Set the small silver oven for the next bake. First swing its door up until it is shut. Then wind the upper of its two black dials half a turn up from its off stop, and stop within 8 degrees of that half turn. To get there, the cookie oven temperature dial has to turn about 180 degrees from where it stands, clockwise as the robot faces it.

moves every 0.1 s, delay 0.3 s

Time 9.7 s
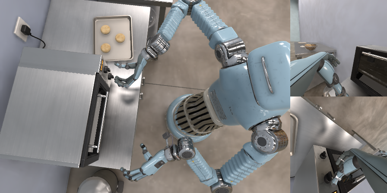C578 R462729329401500512492571431061t516550628i525627627m506628627r489629622l473631606e549708408 L481732228440570538561509579108t516477626i525345628m506345627r489344622l472344603e580746199

R500499500t500501500i500499500m500499500r500499500l500499500
R496499501t500505500i500495500m500495500r500495500l500495500
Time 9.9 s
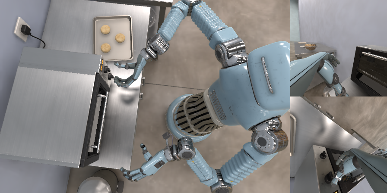C578 R462729329401500513491571430061t516550628i525627627m506628627r489629622l473631606e550710408 L481732228440570538561509579108t516477626i525345628m506345627r489344622l472344603e580746199

R488499503
R483500503t500505500i500495500m500495500r500495500l500495500e493497497
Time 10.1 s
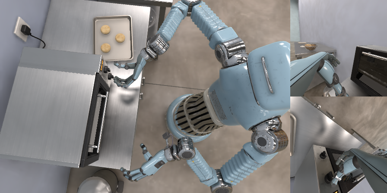C578 R461729329401500513491571430061t516550628i525627627m506628627r489629622l473631606e550710408 L481732228440570538561509579108t516477626i525345628m506345627r489344622l472344603e580746199

R481500503t500504500i500495500m500495500r500495500l500495500e492498496
R484500502t500504499i500495500m500495500r500495500l500495500e492499496
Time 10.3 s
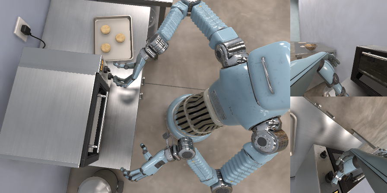C578 R460729330401500513491571430056t516553628i525625627m506625627r489626622l473628606e549710408 L482732228439570538561509579108t516477626i525345628m506345627r489344622l472344603e580746199

R488500501t500504499i500495500m500495500r500495500l500495500
R491499501t500504499i500495500m500495500r500495500l500495500
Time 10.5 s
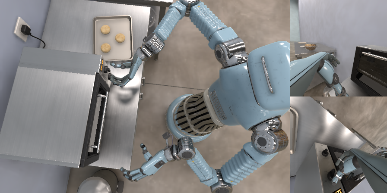C578 R456729330401500513491571430050t516556628i525622627m506622627r489624622l473625606e548709407 L481732228439570538561509579108t516477626i525345628m506345627r489344622l472344603e580746199

R495499501t500505499i500495500m500495500r500495500l500495500
Rt500505499i500495500m500495500r500495500l500495500
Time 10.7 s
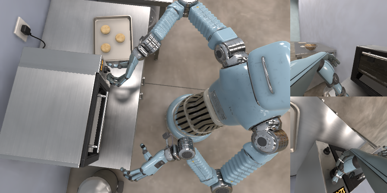C578 R452729331401500513491571430044t516558627i525619627m506619627r489620622l473622606e546709406 L481732228440570538561509579108t516477626i525345628m506345627r489344622l472344603e581746199

R500500500t499500500i500495500m500495500r500495500l500495500
Ri500495500m500495500r500495500l500495500
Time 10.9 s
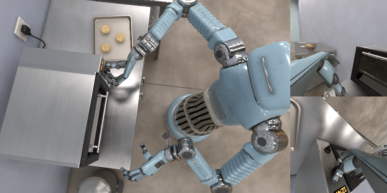C578 R450729331401500513491571430037t517562627i525616627m506616627r489617622l473619606e545709406 L481732228440570538561509579108t516477626i525345628m506345627r489344622l472344603e580746199

Ri500501500m500495500r500495500l500495500
Rm500495500r500495500l500495500
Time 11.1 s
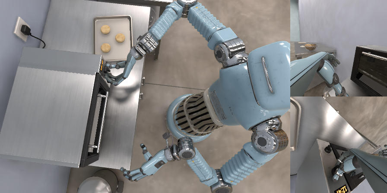C578 R450728331401500513491571430032t517565627i525613627m506613627r489614622l473616606e545709406 L481732228440570538561509579108t516477626i525345628m506345627r489344622l472344603e580746199

Rt500505500i500497500m500500499r500495500
Rt501513499i499491499m500498499
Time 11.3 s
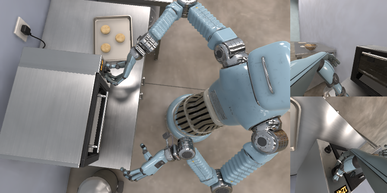C578 R450729331401500513491571430031t516563627i525611627m506610627r489611622l473612606e545709406 L481732228440570538561509579108t516477626i525345628m506345627r489344622l472344603e580746199

hold
Rt501509499i499494499
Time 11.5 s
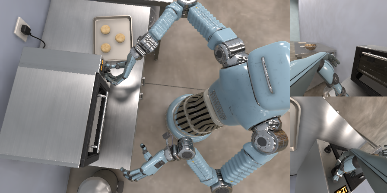C578 R450729331401500512491571430032t516562627i525613627m506609628r489608622l473609606e545709406 L481732228440570538561509579108t516477626i525345628m506345627r489344622l472344603e580746199

R500501500496500501500t501511498i499492498m500495499
R500501500490500501500t501513498i499490498
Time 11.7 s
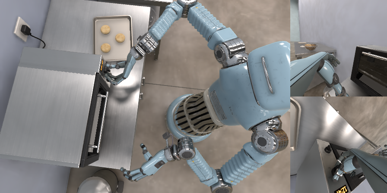C578 R450729331401500513491571430028t516565627i525610627m506610627r489606622l473608606e545709406 L481732228440570538561509579108t516477626i525345628m506345627r489344622l472344603e580746199

R500501500482500502500t501515497i499489498m500494498
R500501500474500503500t502517497i499488498m500493498
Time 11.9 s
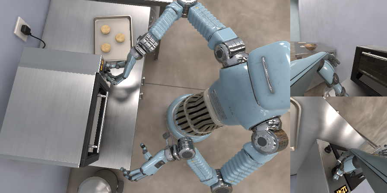C578 R450729331401500512491570429028t516566627i525610627m506610627r489605622l473608606e545709406 L481732228440570538561509579108t516477626i525345628m506345627r489344622l472344603e580746199

R500501500470500504500t503518496e526532501
R500500499468500504500t504521496i498485497m500489498r500498500l500498500
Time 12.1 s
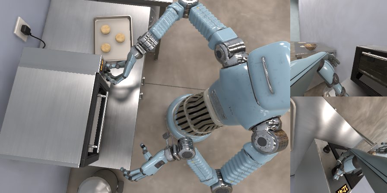C578 R450729331401500512491563423028t515566627i525610627m506610627r489605622l473608606e547711406 L481732228440570539561509579108t516477626i525345628m506345627r489344622l472344603e580746199

R500500499468501504500r500497500l500496500e519523498
R500500499468501504500
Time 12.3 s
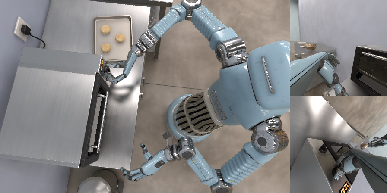C578 R450729331401500512489544411027t514567627i525610627m506611627r489605622l473608606e552717407 L481732228440570539561509579108t516477626i525345628m506345627r489344622l472344603e580746199

R500500499469501504500
R500500500469501504500
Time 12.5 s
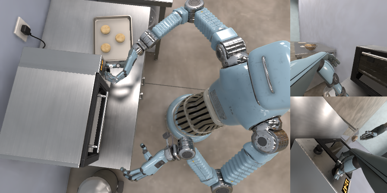C578 R450729331401500512488521403027t515567627i525610627m507611627r489605622l473607606e557723407 L481732228440570539561509579108t516477626i525345628m506345627r489344622l472344603e581746199

R500500501468500504500
R500500501469500504500
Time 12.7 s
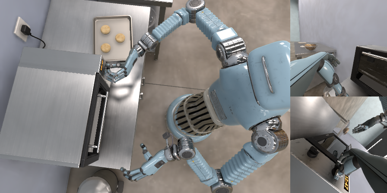C578 R450729331401500512488491401026t515567628i525609627m507610628r489603623l473605606e560724408 L481732228440570538561509579108t516477626i525345628m506345627r489344622l472344603e581746199

R500500500469500503500
R499500499469500503500
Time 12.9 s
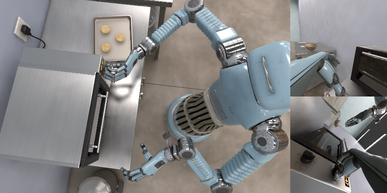C578 R450729331401499512488472405026t515567629i525609627m507610628r489603623l473605606e559723408 L481732228439570538561509579108t516477626i525345628m506345627r489344622l472344603e581746199

R499500499469500503500
R500500500469500503500e499538469 L500500499
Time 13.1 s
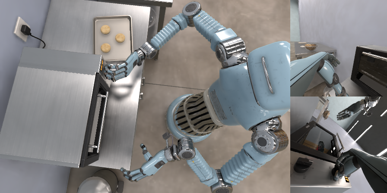C578 R450729331401499512490450414026t515567629i525609628m507610628r489603623l473605606e557728405 L481732228439570538561509579108t516477626i525345628m506345627r489344622l472344603e581746199

R500500500469501503500
R500500500469501503500
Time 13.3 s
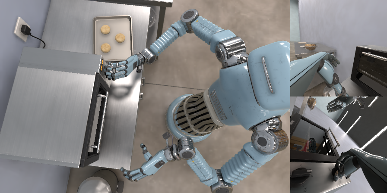C578 R450729331401499512493426433026t514567629i525609628m507610628r489603623l473605606e556739397 L481732228440570538561509579108t516477626i525345628m506345627r489344622l472344603e580746199

R500500500469500503500 L501499500
R500500500469500503500t505520493
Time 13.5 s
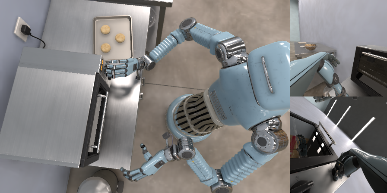C578 R450729331401499512494415448026t514567629i525609628m507610628r489603623l473605606e556744393 L481732228440570538561509579108t516477626i525345628m506345627r489344622l472344603e580746199

R500500500469500503500
R500500500469500503500
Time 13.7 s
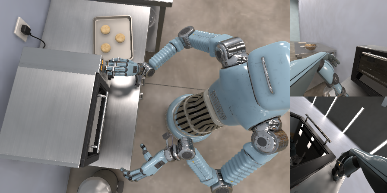C578 R450729331401499513497405470026t515567629i525609628m507610628r489603623l473605606e556751385 L481732228440570538561509579108t516477626i525345628m506345627r489344622l472344603e580746199

R500500500469500503500
R500500499469500503500 L500500500
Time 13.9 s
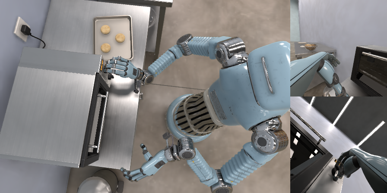C578 R450729331401499512501400500026t515567629i525609628m507610628r489603623l473605606e554759372 L482732228440570538561509579108t516477626i525345628m506345627r489344622l472344603e580746199

R500500500469500503500
R500500500469500503500
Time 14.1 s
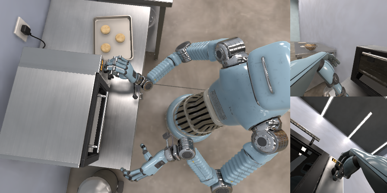C578 R450729332401499513503402519026t516567629i525609628m507610628r489603623l473605606e553760368 L482732228440570538561509579108t516477626i525345628m506345627r489344622l472344603e580746199

R500500500474500503500
R500500500481499502500
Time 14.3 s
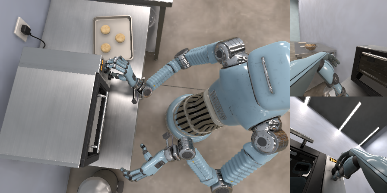C578 R450729331401499513506409542026t516567628i525609628m507610628r489603623l473605606e552763359 L481732228440570538561509579108t516477626i525345628m506345627r489344622l472344603e580746199

R500499500489499501500
hold
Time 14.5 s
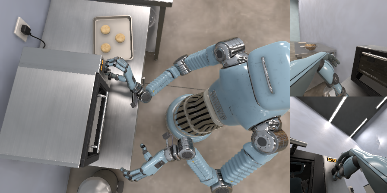C578 R450729331401499513509422561026t516567628i525609628m507610628r489603623l473605606e550764350 L481732228440570538561509579108t516477626i525345628m506345627r489344622l472344603e580746199

hold
hold
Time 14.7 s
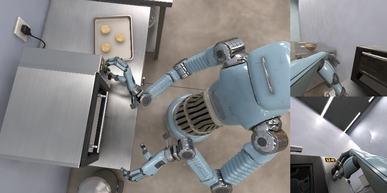C578 R450729331401499513510430571026t516567628i525609628m507610628r489603623l473605606e550765345 L481732228439570538561509579108t516477626i525345628m506345627r489344622l472344603e580746199

hold
hold
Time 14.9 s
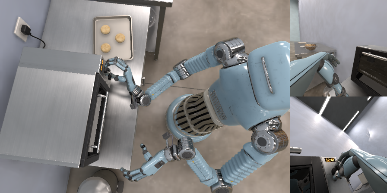C578 R450729331401500513510431572026t516567629i525609628m507610628r489603623l473605606e549765344 L481732228440570538561509579108t516477626i525345628m506345627r489344622l472344603e580746199

hold
Rt502516496i499489498m500493498
Rt501504500i500497500m500498500
Rt500499500i500501500m500501500r500501500l500501500
Rt500495500i499504500m500504500r500504500l500504500
Ri499505500m500506500r500507500l500507500
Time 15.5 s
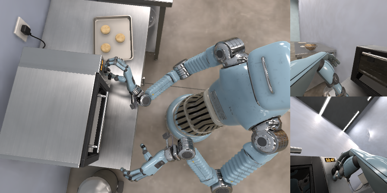C578 R450729332401500513510431572027t516567629i526609628m507610628r489603623l473605606e549765344 L481732228440570538561509579108t516477626i525345628m506345627r489344622l472344603e580746199

R500499500t501488498i500518499m500513500r500521500l501516500
Rt501484497m500516499r500519500l500521500
